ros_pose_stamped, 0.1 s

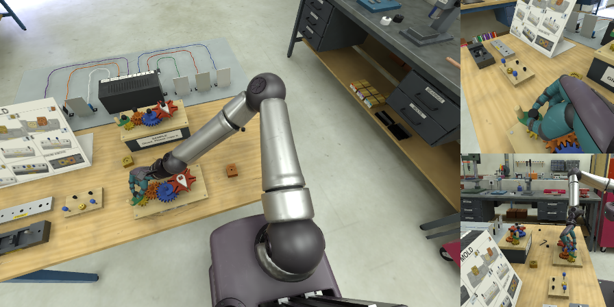R 355 439 108, -42 45 -79, 73 68 0, 7, tips 15 30 124, 16 60 125, 7 45 63, -10 42 56, -22 42 51. Base. Camera 11 143 837, 53 -9 -85, -17 -99 0
pose: {position: {x: 0.3554, y: 0.4392, z: 0.1081}, orientation: {x: -0.377, y: -0.867, z: -0.131, w: 0.298}}
gripper: {position: 0.0073}
thumb: {thumb_x: 0.0153, thumb_y: 0.0302, thumb_z: 0.1241}
index: {index_x: 0.0156, index_y: 0.0598, index_z: 0.1252}
middle: {middle_x: 0.0068, middle_y: 0.0452, middle_z: 0.0631}
ring: {ring_x: -0.0100, ring_y: 0.0421, ring_z: 0.0562}
little: {little_x: -0.0219, little_y: 0.0419, little_z: 0.0511}
base: {forward: 0.0000, left: 0.0000, turn_left: 0.000}

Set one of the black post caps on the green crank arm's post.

pose: {position: {x: 0.3564, y: 0.4400, z: 0.1062}, orientation: {x: -0.377, y: -0.867, z: -0.131, w: 0.298}}
gripper: {position: 0.0000}
thumb: {thumb_x: 0.0161, thumb_y: 0.0428, thumb_z: 0.1206}
index: {index_x: 0.0176, index_y: 0.0476, index_z: 0.1212}
middle: {middle_x: 0.0068, middle_y: 0.0447, middle_z: 0.0631}
ring: {ring_x: -0.0105, ring_y: 0.0416, ring_z: 0.0567}
little: {little_x: -0.0215, little_y: 0.0420, little_z: 0.0512}
base: {forward: 0.0000, left: -0.0001, turn_left: 0.000}
